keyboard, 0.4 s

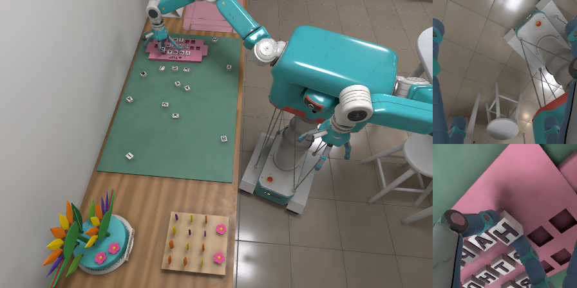R -258 935 1115, 0 100 -1, 6 1 100, 22, tips 0 -17 123, 90 0 113, 0 19 123, -88 0 116. L 342 712 410, 0 100 0, -91 0 41, 126, tips 0 73 123, 73 0 123, 0 -73 123, -73 0 123. Base. Camera 983, 2 86 51, 100 -2 0

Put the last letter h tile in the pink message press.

R> d5 f9 s2 x15
